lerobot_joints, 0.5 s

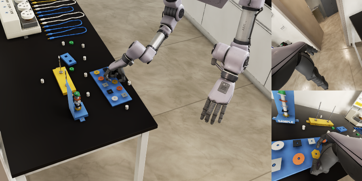R joints -22 -9 92 -44 -46 92, 336 -279 21, 25 16 -95, 40 -92 -5, 23, tips 15 20 108, 23 73 109, 5 43 74, -11 40 66, -27 38 59. L joints 13 7 122 7 -98 4, 494 296 315, 0 0 -100, -100 0 0, 96, tips 15 12 123, 26 -105 124, 5 -106 125, -16 -106 122, -40 -102 103. Torso joints 613. Base. Camera 1436 496 1285, -62 -36 -70, -55 83 5
{"right_j1.pos": -22.0, "right_j2.pos": -8.6, "right_j3.pos": 91.6, "right_j4.pos": -44.3, "right_j5.pos": -46.5, "right_j6.pos": 92.3, "right_grip.pos": 24, "right_thumb_x.pos": 15.4, "right_thumb_y.pos": 20.3, "right_thumb_z.pos": 107.9, "right_index_x.pos": 23.3, "right_index_y.pos": 72.8, "right_index_z.pos": 109.4, "right_middle_x.pos": 5.0, "right_middle_y.pos": 43.5, "right_middle_z.pos": 74.3, "right_ring_x.pos": -11.3, "right_ring_y.pos": 40.2, "right_ring_z.pos": 65.6, "right_little_x.pos": -27.0, "right_little_y.pos": 37.5, "right_little_z.pos": 59.3, "left_j1.pos": 13.2, "left_j2.pos": 7.2, "left_j3.pos": 122.2, "left_j4.pos": 6.7, "left_j5.pos": -98.2, "left_j6.pos": 3.9, "left_grip.pos": 100, "left_thumb_x.pos": 15.0, "left_thumb_y.pos": 12.0, "left_thumb_z.pos": 123.1, "left_index_x.pos": 25.9, "left_index_y.pos": -105.4, "left_index_z.pos": 124.4, "left_middle_x.pos": 5.0, "left_middle_y.pos": -106.2, "left_middle_z.pos": 125.3, "left_ring_x.pos": -16.1, "left_ring_y.pos": -106.3, "left_ring_z.pos": 121.7, "left_little_x.pos": -39.7, "left_little_y.pos": -102.0, "left_little_z.pos": 103.2, "t1.pos": 613.0, "forward.pos": 0.0, "left.pos": 0.0, "turn_left.pos": 0.0}

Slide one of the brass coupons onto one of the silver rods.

{"right_j1.pos": -21.8, "right_j2.pos": -8.3, "right_j3.pos": 90.7, "right_j4.pos": -44.6, "right_j5.pos": -45.9, "right_j6.pos": 93.2, "right_grip.pos": 13, "right_thumb_x.pos": 15.5, "right_thumb_y.pos": 26.6, "right_thumb_z.pos": 108.0, "right_index_x.pos": 22.8, "right_index_y.pos": 63.9, "right_index_z.pos": 109.5, "right_middle_x.pos": 5.0, "right_middle_y.pos": 43.5, "right_middle_z.pos": 74.3, "right_ring_x.pos": -11.5, "right_ring_y.pos": 40.2, "right_ring_z.pos": 65.7, "right_little_x.pos": -27.2, "right_little_y.pos": 37.3, "right_little_z.pos": 59.1, "left_j1.pos": 13.2, "left_j2.pos": 7.2, "left_j3.pos": 122.2, "left_j4.pos": 6.7, "left_j5.pos": -98.2, "left_j6.pos": 3.9, "left_grip.pos": 100, "left_thumb_x.pos": 15.0, "left_thumb_y.pos": 11.9, "left_thumb_z.pos": 123.1, "left_index_x.pos": 25.9, "left_index_y.pos": -105.4, "left_index_z.pos": 124.4, "left_middle_x.pos": 5.0, "left_middle_y.pos": -106.2, "left_middle_z.pos": 125.3, "left_ring_x.pos": -16.1, "left_ring_y.pos": -106.3, "left_ring_z.pos": 121.7, "left_little_x.pos": -39.7, "left_little_y.pos": -102.0, "left_little_z.pos": 103.2, "t1.pos": 613.0, "forward.pos": 0.1, "left.pos": 0.2, "turn_left.pos": 0.0}
